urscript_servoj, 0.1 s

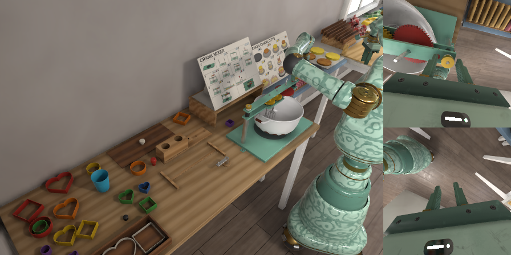R joints 109 103 -84 136 -126 133 -60, 256 -420 1118, -1 2 -100, 70 -71 -2, 31. L joints 105 4 -96 81 -113 105 40, 463 -35 1080, 0 0 -100, -4 -100 0, 44. Torso joints 373. Base. Camera -189 1387 1943, 55 -53 -65, -69 -72 0
servoj([1.9000, 1.8026, -1.4741, 2.3654, -2.2063, 2.3150, -1.0422]) # right
rq_move(184) # right
servoj([1.8242, 0.0762, -1.6679, 1.4073, -1.9754, 1.8327, 0.6963]) # left
rq_move(153) # left
set_torso([0.373])
set_base([0.000, 0.000, 0.0000])

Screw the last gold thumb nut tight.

servoj([1.8016, 0.0755, -1.6393, 1.4093, -2.0255, 1.8710, 1.1413]) # left
